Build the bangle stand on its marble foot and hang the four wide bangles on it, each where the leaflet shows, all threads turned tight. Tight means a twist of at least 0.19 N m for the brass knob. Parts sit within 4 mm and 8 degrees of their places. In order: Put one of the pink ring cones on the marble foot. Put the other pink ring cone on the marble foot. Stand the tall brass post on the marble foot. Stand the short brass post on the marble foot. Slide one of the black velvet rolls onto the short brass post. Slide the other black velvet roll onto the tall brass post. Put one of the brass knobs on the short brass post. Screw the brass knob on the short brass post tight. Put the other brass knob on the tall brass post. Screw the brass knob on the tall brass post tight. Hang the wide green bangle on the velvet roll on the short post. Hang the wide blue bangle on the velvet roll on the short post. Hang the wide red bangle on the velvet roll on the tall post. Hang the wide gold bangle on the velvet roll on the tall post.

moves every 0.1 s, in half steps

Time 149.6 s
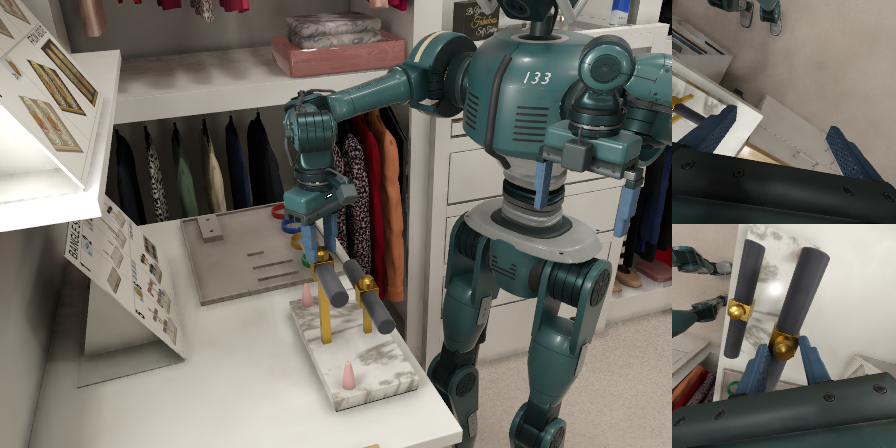C527 R491625465500600500443500418036e485587538 L586598435500600500565500424110e655562412

R500500500500388500500
R500500500500388500500e498486502
R498500500500390500500
R498498500500388500500
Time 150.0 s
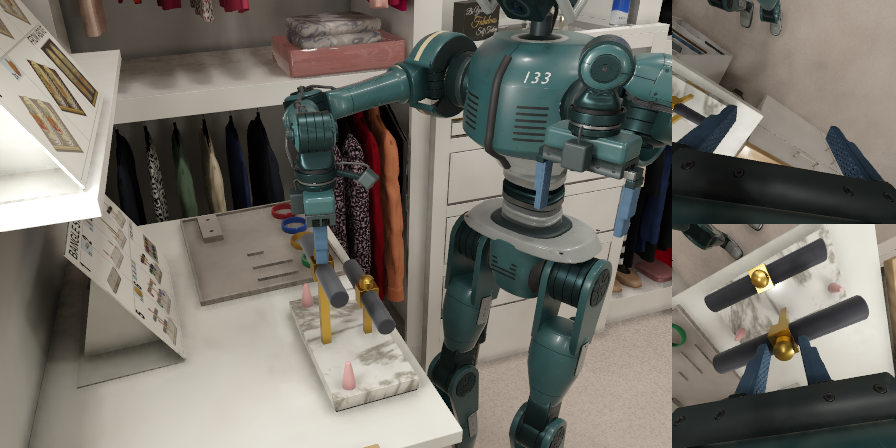C527 R491625464500600500521500402036e484585538 L586598435500600500565500424110e655562412

R500500500500388500500
R500500500500390500500
R500500500500388500500e498490502
R500500500500390500500
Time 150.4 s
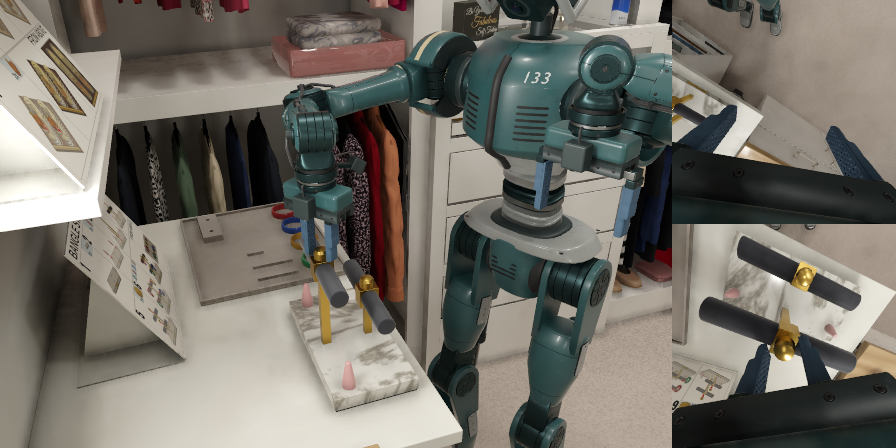C527 R491625464500600500586500449036e484583538 L586598435500600500565500424110e655562412

R500500500500390500500
R500500500500390500500
R500500500500390500500
R500500500500388500500e498488500
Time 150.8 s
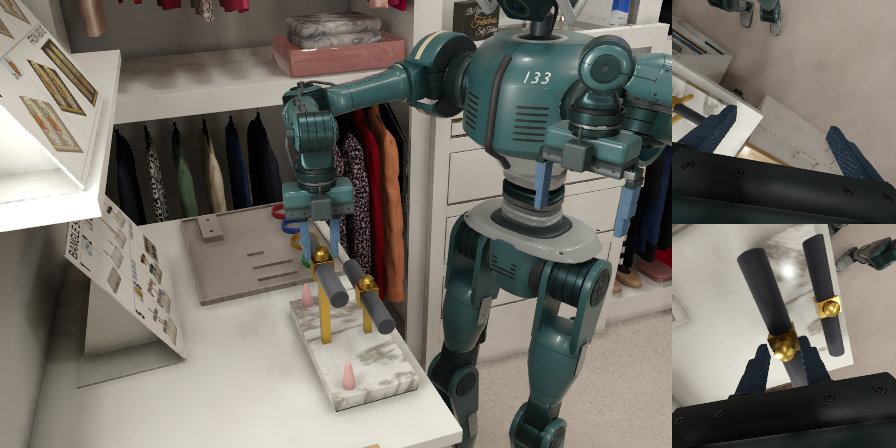C527 R491625464500600500596500527036e484583538 L586598435500600500565500424110e655562412

R500500500500390500500
R500500500500388500500
R500500500500390500500
R500500500500390500500
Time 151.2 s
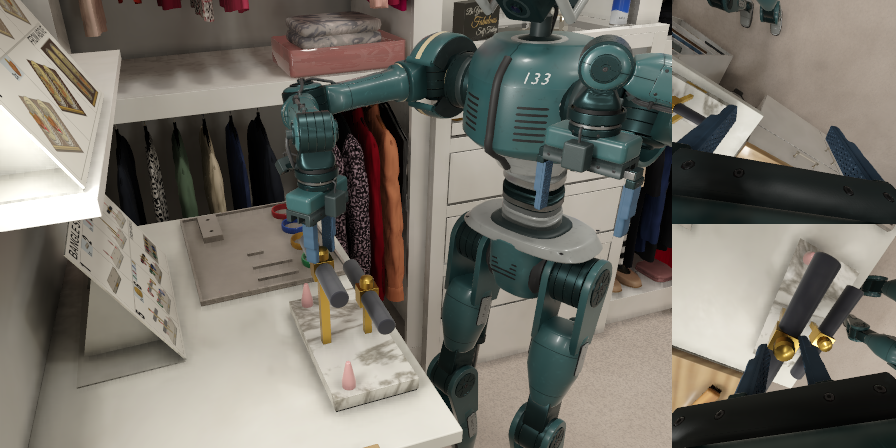C527 R491625464500600499546500589036e484581538 L586598435500600500565500424110e655562412

R500500500500388500500
R500500500500388500500e500490500
R500500500500390500500
R500500500500390500500
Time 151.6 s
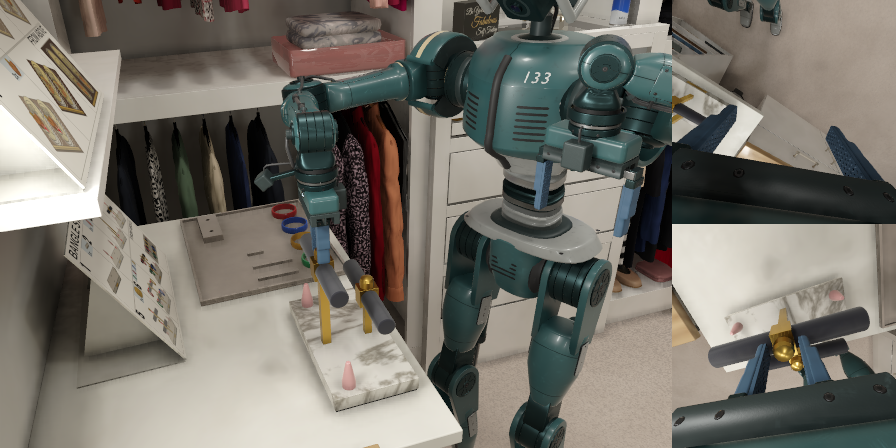C527 R491625464500600500466500594036e483580539 L586598435500600500565500424110e655562412

R500500500500390500500
R500500500500390500500
R500500500500388500500e500492500
R500500500500396500500
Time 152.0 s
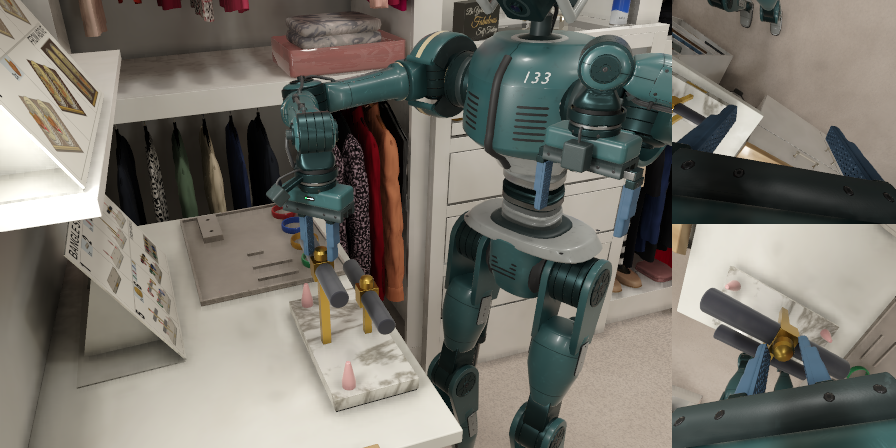C527 R491625464500600500408500540036e483579539 L586598435500600500565500424110e655562412

R500500500500434500500
hold
R500502500500496500500
hold
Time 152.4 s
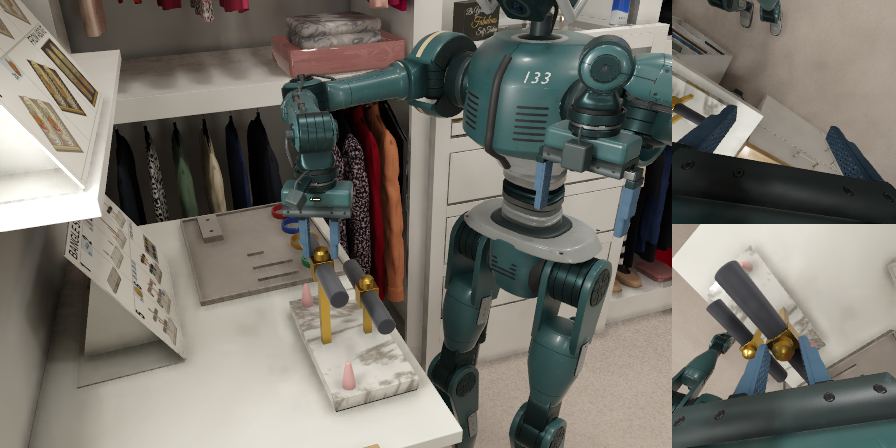C527 R491626465500600500401500511036e483579539 L586598435500600500565500424110e655562412

R500500500500500500464
hold
hold
hold
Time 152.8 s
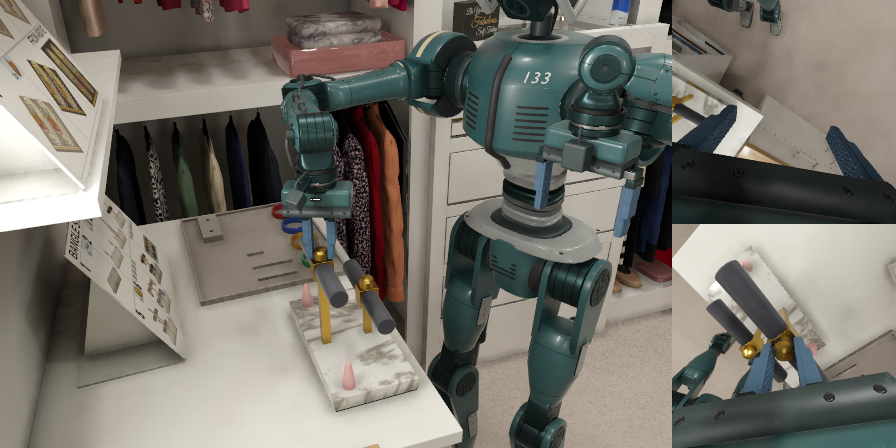C527 R491626465500600500401500511024e483579539 L586598435500600500565500424110e655562412

hold
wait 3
R500500500500546500500
R500500500500592500500
R500500500500608500500e500500500
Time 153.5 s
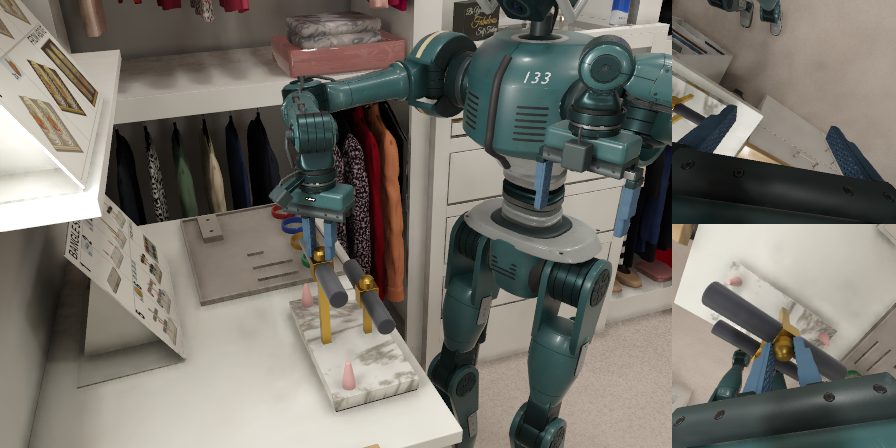C527 R491626465500600500414500552024e483580539 L586598435500600500565500424110e655562412

R500500500500612500500
R500500500500610500500
R500500500500612500500
R500500500500612500500e500500500
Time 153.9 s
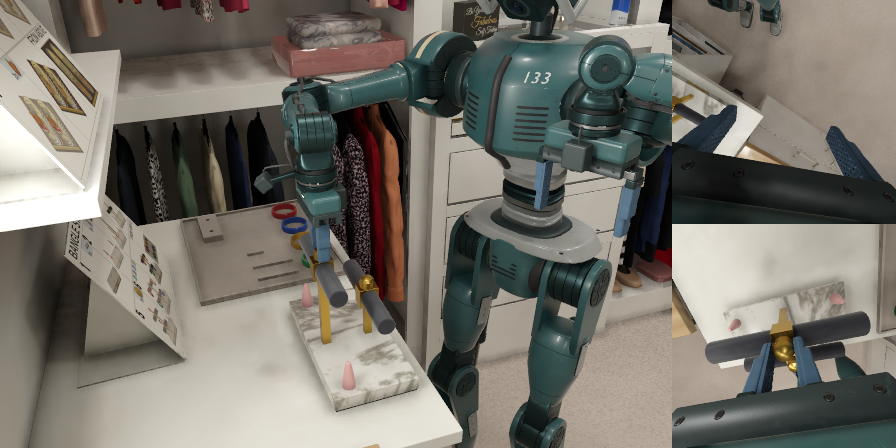C527 R491626465501600500479500598024e483581538 L586598435500600500565500424110e655562412

R500500500500610502500
R500500500500610502500
R500500500500610500500
R498500500500610500500
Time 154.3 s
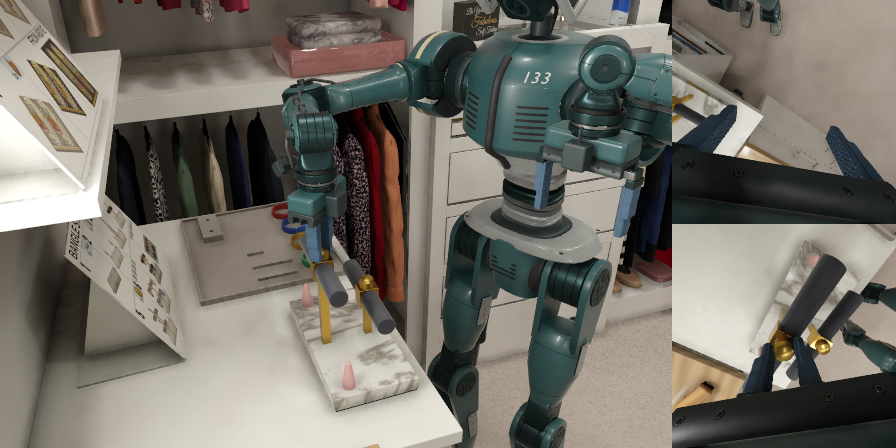C527 R491626465500600500557500582024e484581538 L586598435500600500565500424110e655562412

R500500500500610500500e500500500
R500498500500612500500
R500498500500610502500
R498498500500612502500
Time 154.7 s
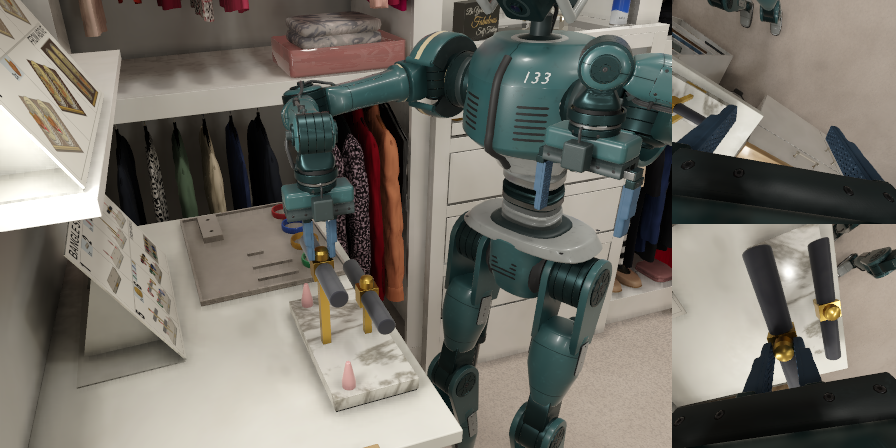C527 R491626464500600500599500515024e484582538 L586598435500600500565500424110e655562412

R500498500500612500500e500502500
R500498500500610500500
R500498500500610502500
R500498500500610502500
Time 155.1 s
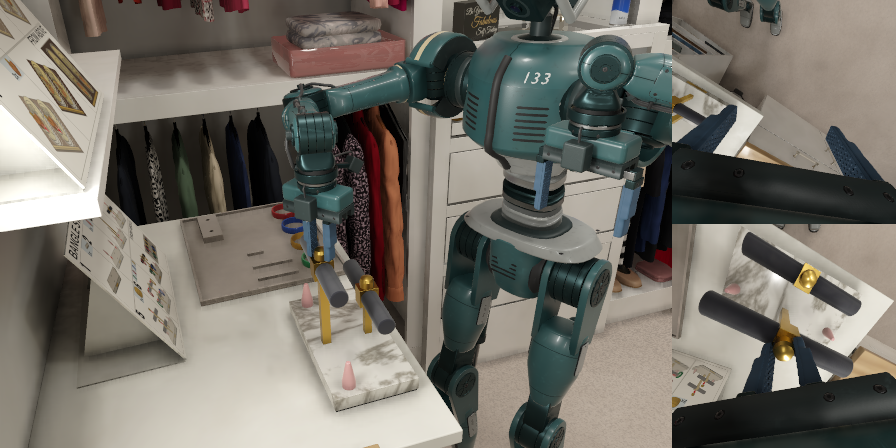C527 R491626464500600500578500438024e484584538 L586598435500600500565500424110e655562412

R500498500500612500500e502504500
R500498500500612500500
R500498500500612500500
R500498502500610500500
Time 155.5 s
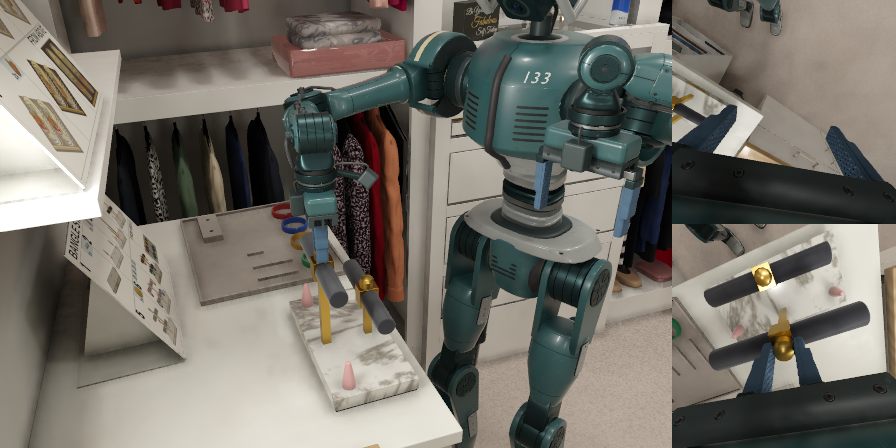C527 R491626464500600500508500400024e484585538 L586598435500600500565500424110e655562412

R500498502500610500500e500502500
R500498500500610500500
R500498500502612500500
R500498500502612500500
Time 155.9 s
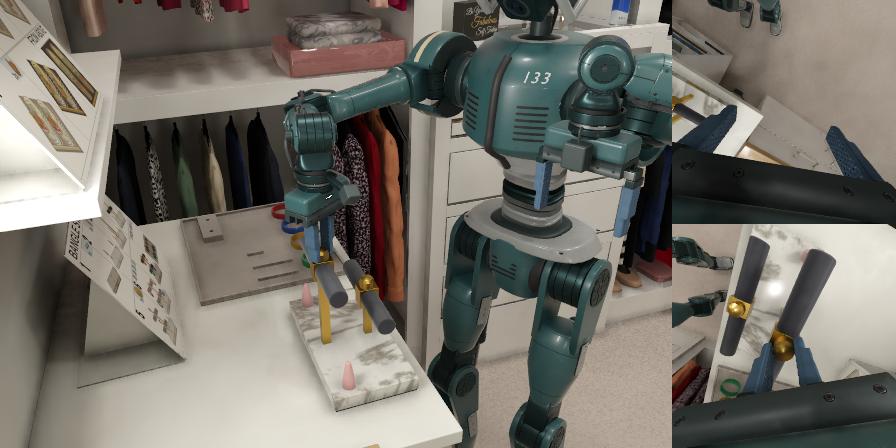C527 R491626464500600500433500426024e485587538 L586598435500600500565500424110e655562412

R500498500500602500512
R502498500500566500500e500500500
hold
R500500500500504500500
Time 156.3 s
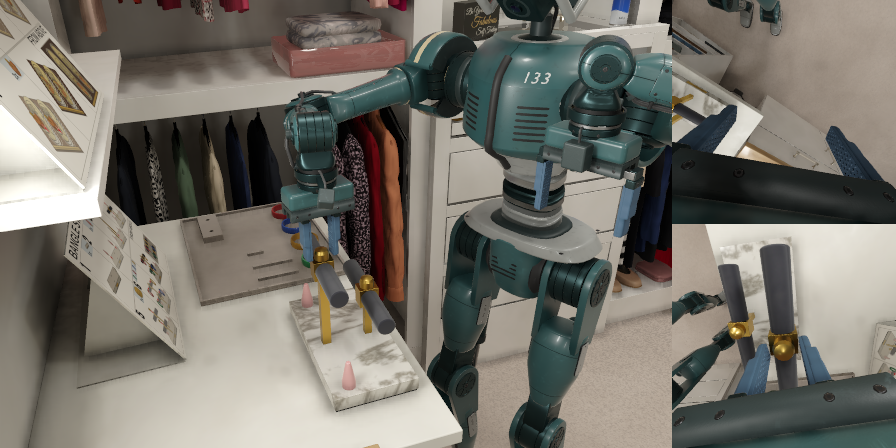C527 R491625464500600499409500458036e485587537 L586598435500600500565500424110e655562412

R500502500500494500500
R500502502500454500500
R500500502500412500500
R500500500500394500500
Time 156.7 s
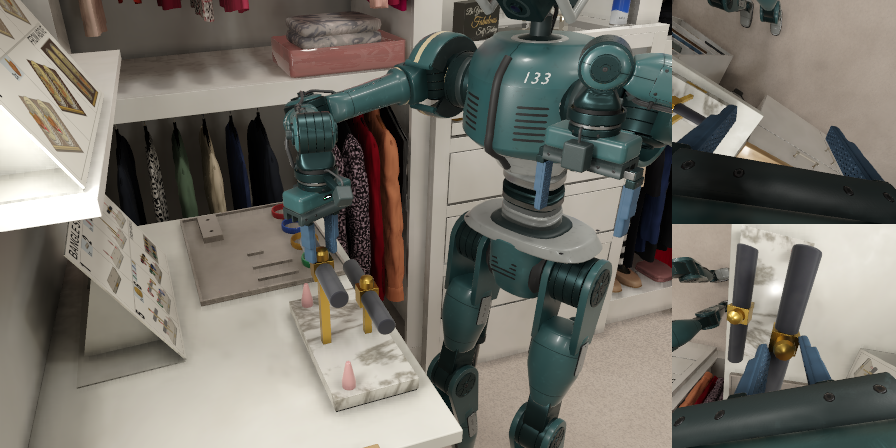C527 R491625465500600499435500424036e485587538 L586598435500600500565500424110e655562412

R500500500500390500500
R500500500500388500500e498486500
R498500500500388500500
R498500500500390500500
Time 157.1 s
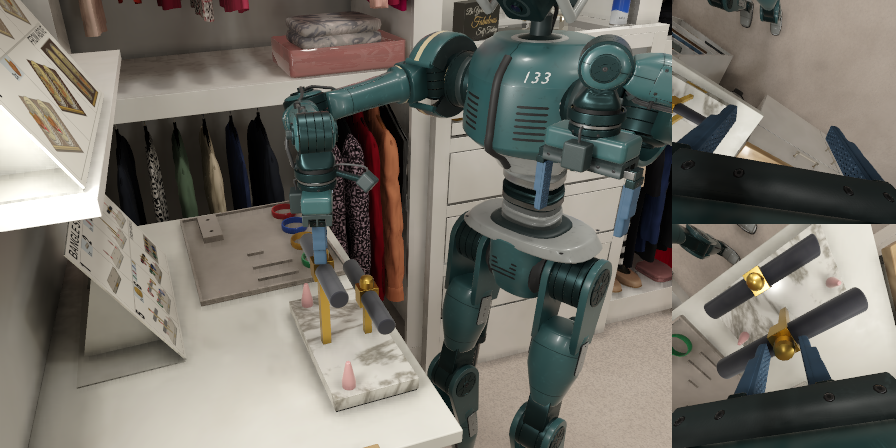C527 R491625465500600500510500401036e484585538 L586598435500600500565500424110e655562412

R500500500500390500500
R500500500500388500500
R500500500500390500500e498488500
R500500500500388500500
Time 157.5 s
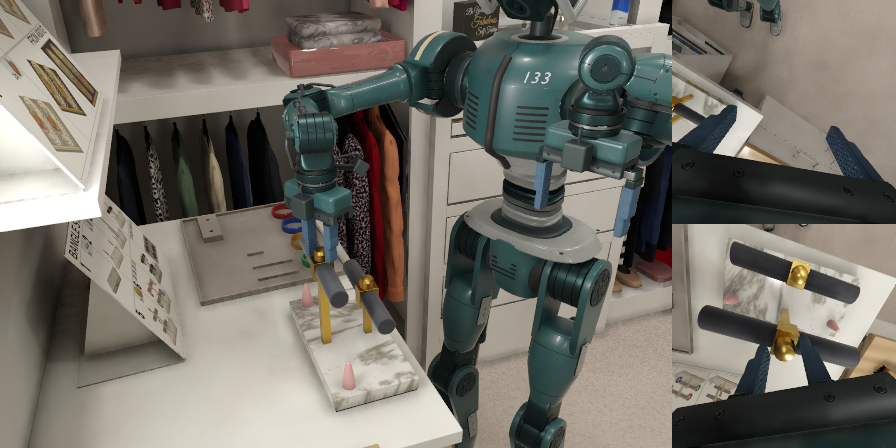C527 R491626465500600500580500440036e484584538 L586598435500600500565500424110e655562412

R500498500500388500500
R500500500500390500500
R500500500500390500500
R500500500500390500500
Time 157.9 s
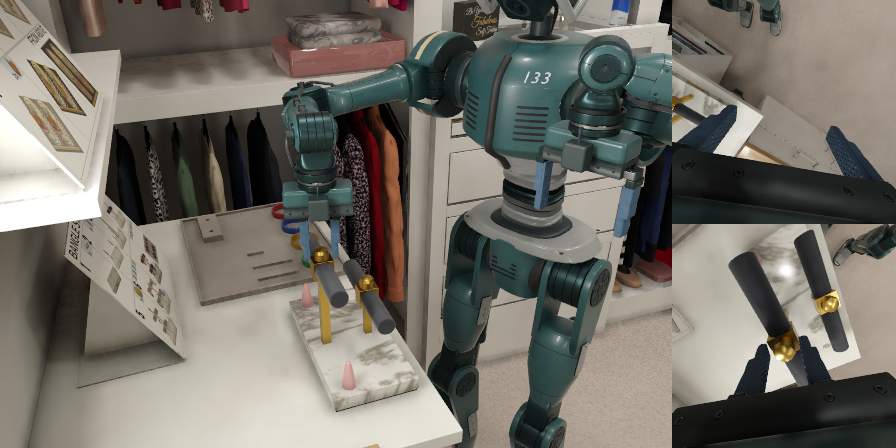C527 R491625465500600500598500518036e484583538 L586598435500600500565500424110e655562412

R500500500500388500500e498486500
R500500500500390500500
R500500500500388500500
R500500500500390500500
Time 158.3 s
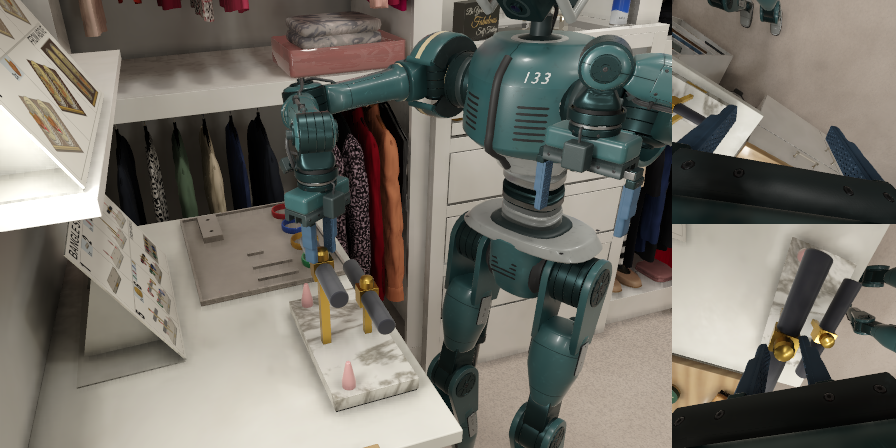C527 R491625465500600500555500584036e483581538 L586598435500600500565500424110e655562412

R500500500500388500500
R500500500500388500500
R500500500500390500500
R500500500500388500500e500490500
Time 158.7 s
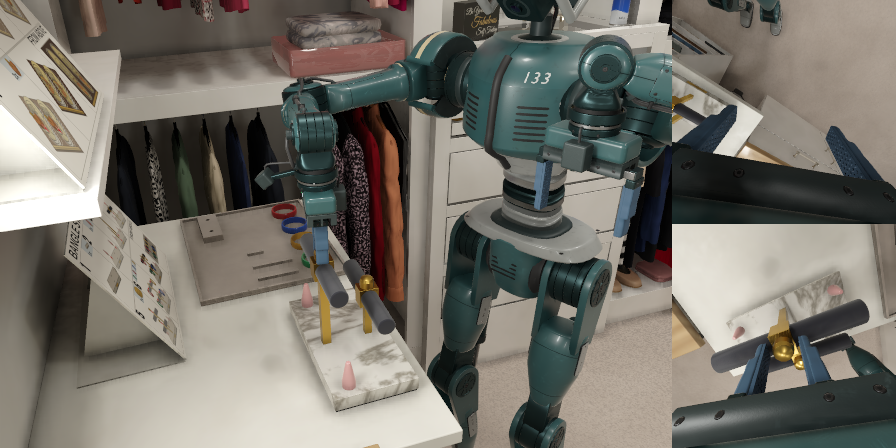C527 R491625465500600500476500597036e483581539 L586598435500600500565500424110e655562412

R500500500500390500500
R500500500500390500500
R500500500500390500500
R500500500500390500500
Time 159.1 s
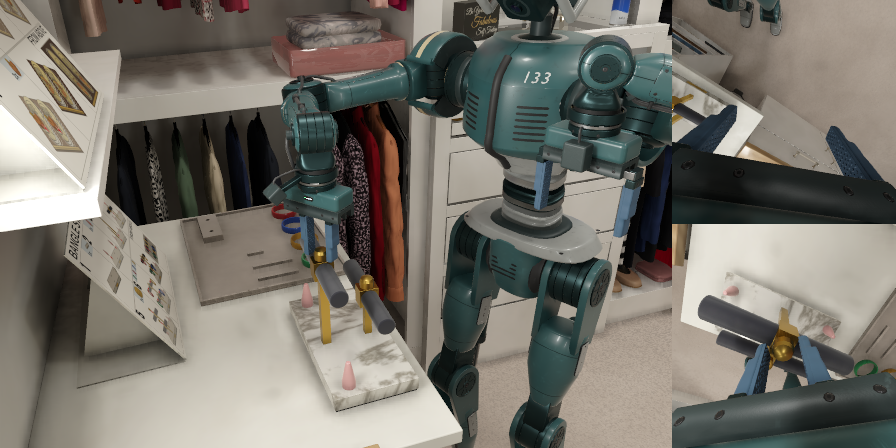C527 R491625465500600500413500549036e483580539 L586598435500600500565500424110e655562412

R500500500500398500500
R500500500500436500500e500492500
R500502500500474500500
hold
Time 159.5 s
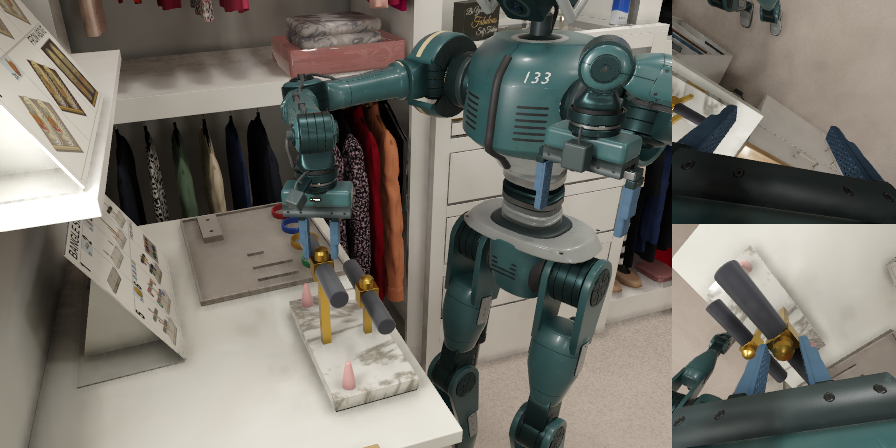C527 R491626465500600500401500511036e483579539 L586598435500600500565500424110e655562412

hold
R500500500500500498464
hold
hold
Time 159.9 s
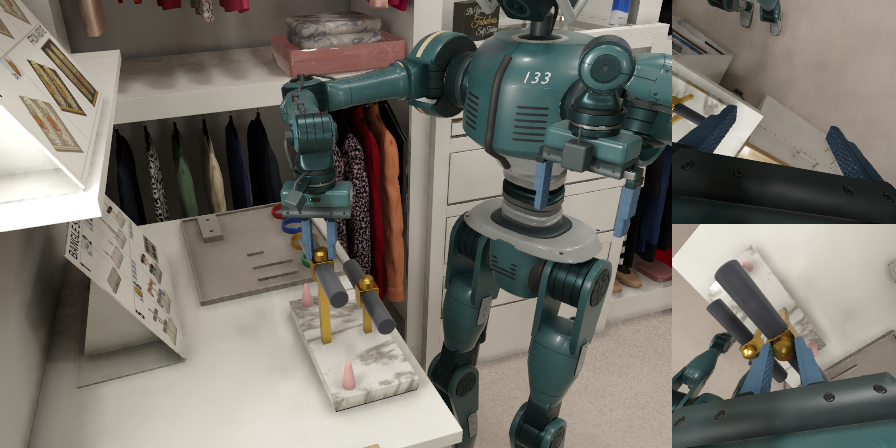C527 R491626465501600500401501511025e483579539 L586598435500600500565500424110e655562412

hold
hold
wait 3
R500500500500546502500
R500500500500592502500
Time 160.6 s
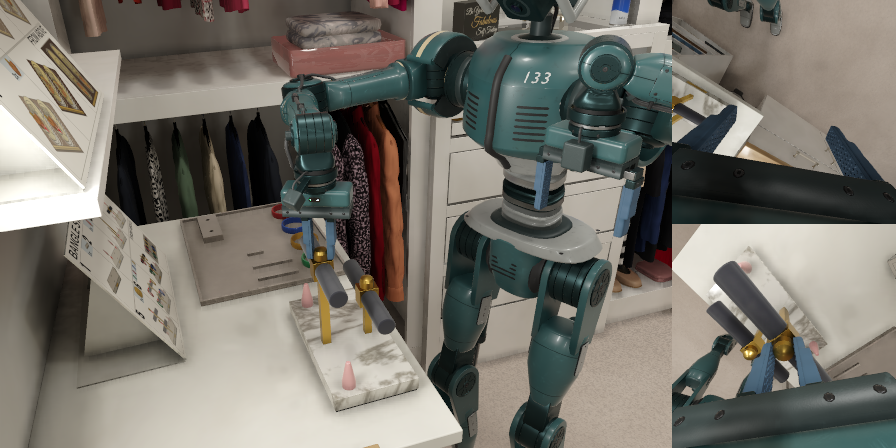C527 R491626465500600500403500523024e483579539 L586598435500600500565500424110e655562412

R500500500500610500500
R498500500500610500500e500500500
R498500500500612500500
R498500500500614502500
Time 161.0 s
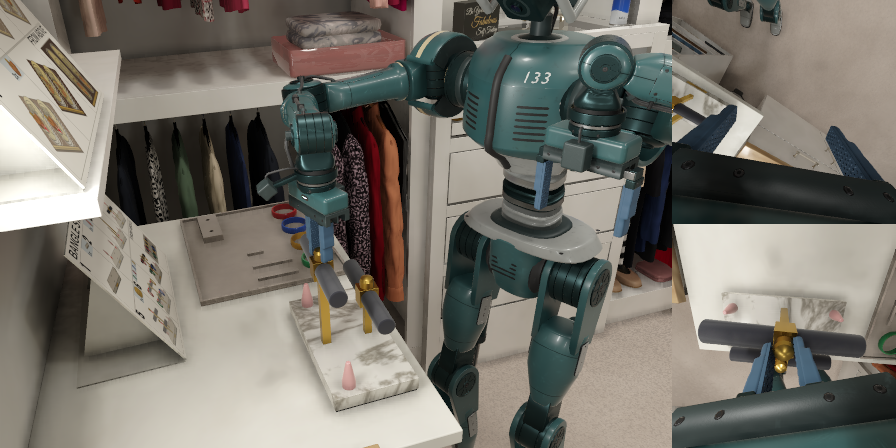C527 R491626465501600499450501587024e483580539 L586598435500600500565500424110e655562412

R500500500500612502500
R500500500502612500500e502500498
R500500500500610500500
R500500500500610500500
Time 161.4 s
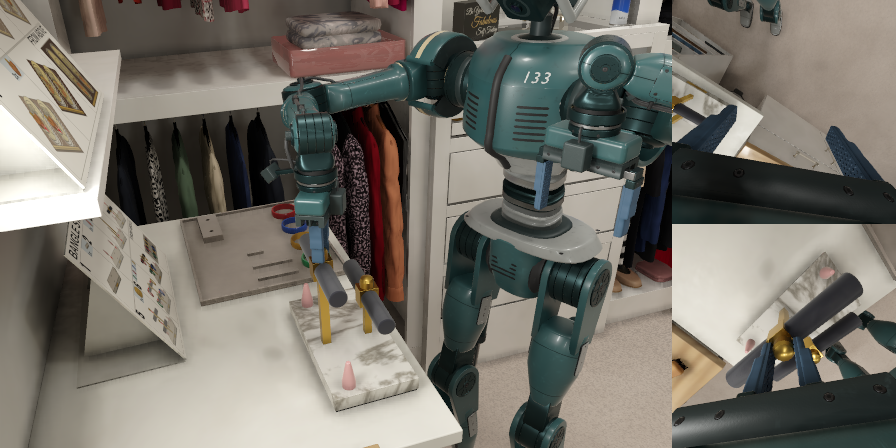C527 R491626465500600500529500596024e483581539 L586598435500600500565500424110e655562412

R500500500500612500500
R500500500500614500500e502502498
R500500500500610500500
R500500500500612500500
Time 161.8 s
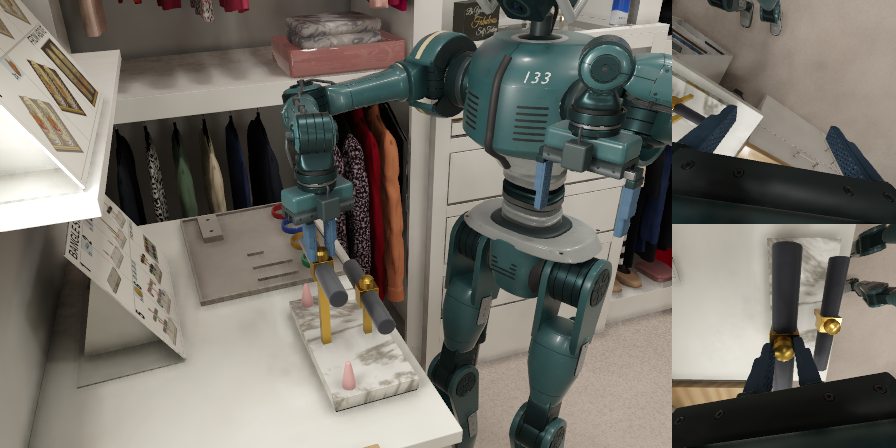C527 R491626465500600500590500544024e484582538 L586598435500600500565500424110e655562412

R500498500500612500500
R500498500500610500500e502500498
R500498500500612500500
R500498500500612500500
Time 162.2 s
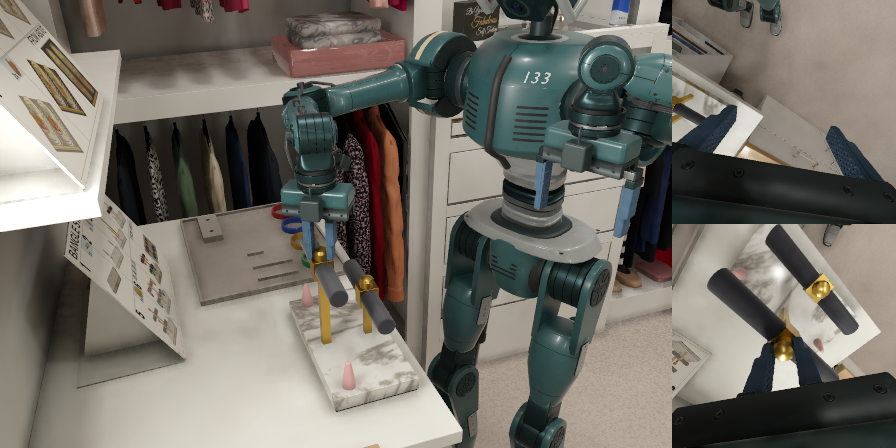C527 R491626465500600500593499464024e484583538 L586598435500600500565500424110e655562412

R500498500500612502500
R500498500502612502500e502500498
R500498500500610500500
R498498502500612500500
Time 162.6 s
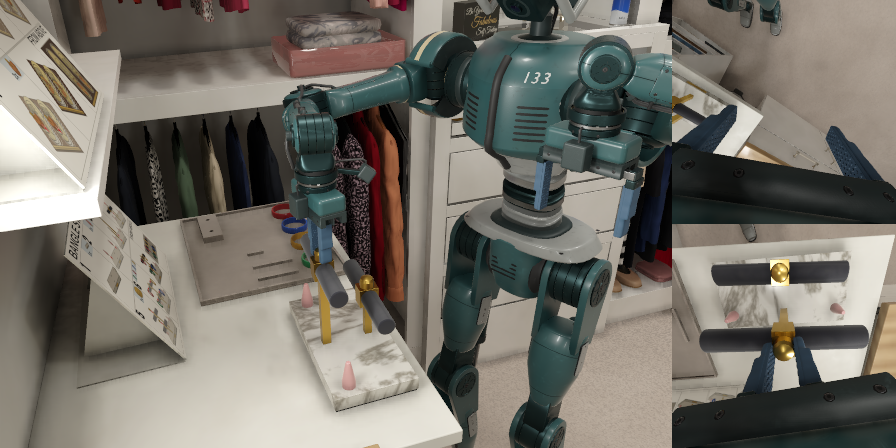C527 R491626464500600500538500407024e484584538 L586598435500600500565500424110e655562412

R500498502500612500500
R500498500502612500500
R500498500502610500500e503502495
R500498500500612500500
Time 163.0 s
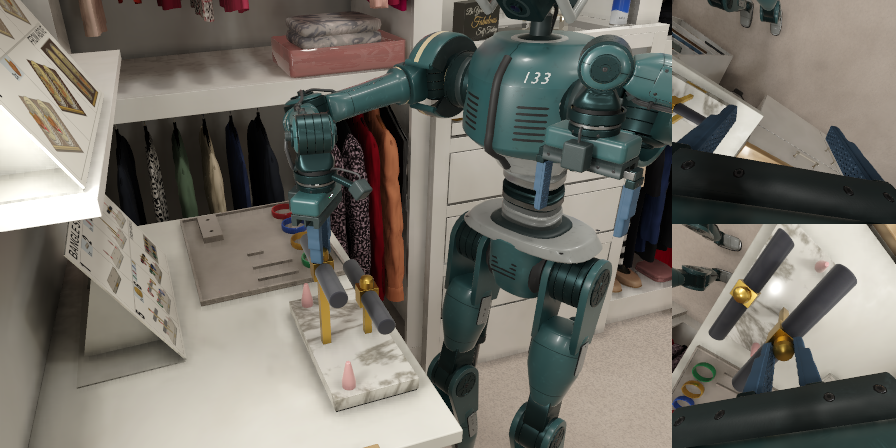C527 R491626464501600500458500409024e485586538 L586598435500600500565500424110e655562412

R500498502500612502500
R502498500500604500512
R502498500500566500500
hold
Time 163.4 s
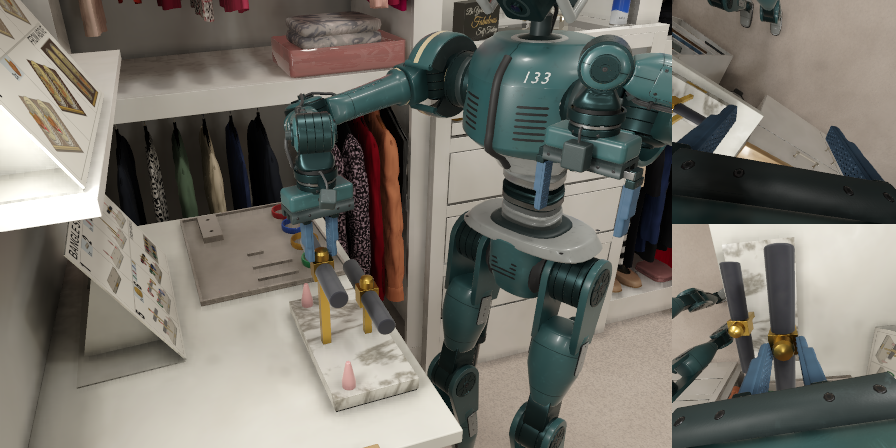C527 R491626464500600499410500457035e485588537 L586598435500600500565500424110e655562412

R500500500502504500500
R500502500500494500500
R500500500500456500500e496488503
R500500500500416500500
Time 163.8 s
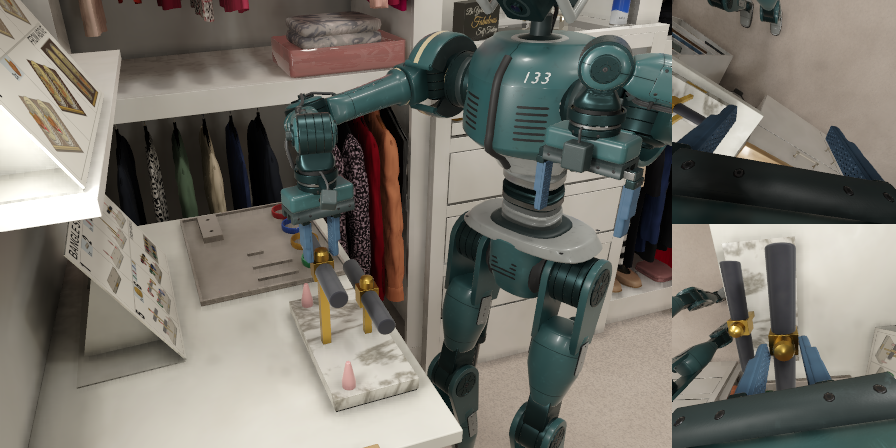C527 R491626465500600500415500447036e485588537 L586598435500600500565500424110e655562412

R498500500500398500500
R500502500500394500500
R500500500500392500500
R500498500500392500500
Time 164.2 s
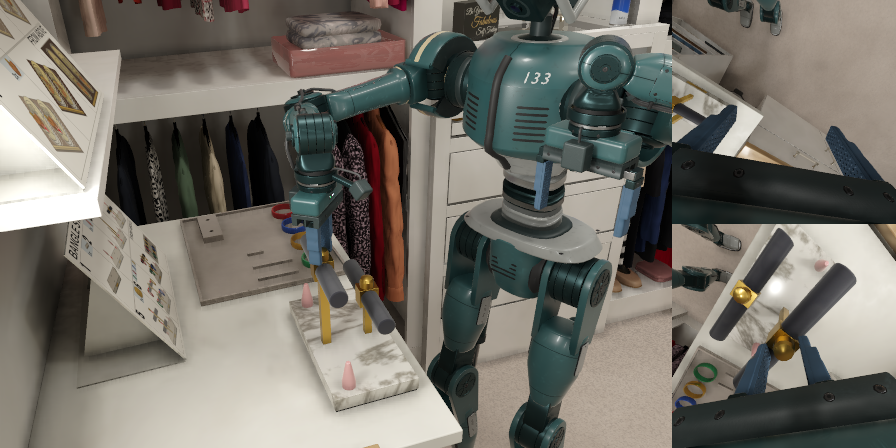C527 R491626464500600500475500403036e485586538 L586598435500600500565500424110e655562412

R500500500500392500500e498488502
R500500500500394500500
R500500500500392498500
R500500500500392498500
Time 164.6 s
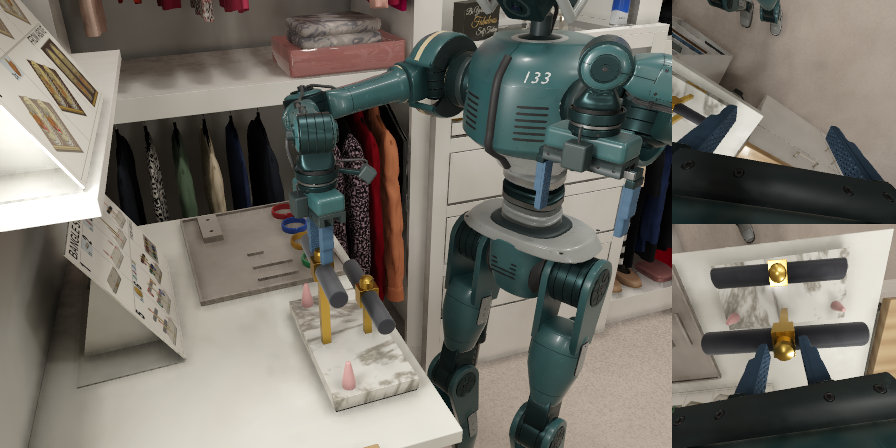C527 R491626464500600500552500415036e484584538 L586598435500600500565500424110e655562412

R498500500500394500500
R500500500500394500500e498488502
R500500500500392500500
R500500500500394500500
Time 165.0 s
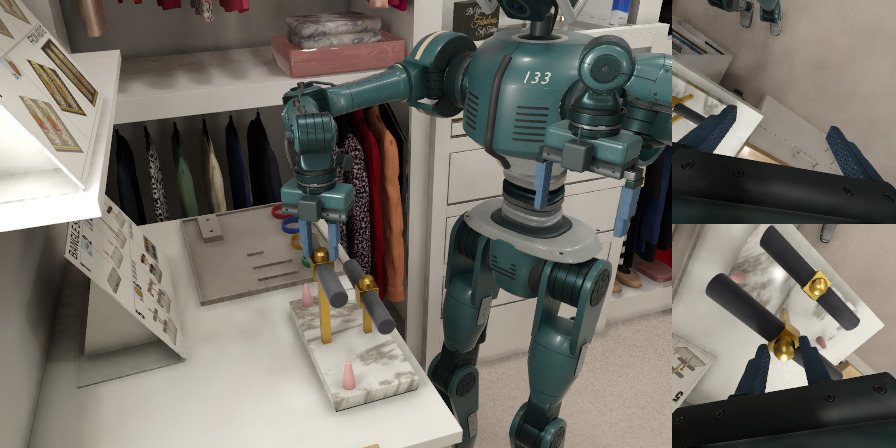C527 R491626464500600500597500477036e484583538 L586598435500600500565500424110e655562412

R500500500500394500500
R500500500500394500500
R500500500500392500500
R500500500500394500500e498490502
